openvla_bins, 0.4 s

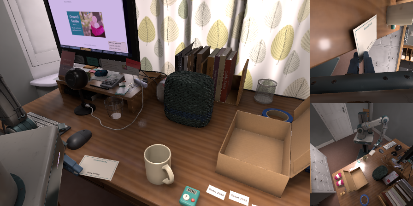R -251 220 651, 81 59 -1, 46 -64 -61, 9. Camera 524, -4 -86 -52

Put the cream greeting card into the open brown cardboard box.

134 81 113 128 126 126 1
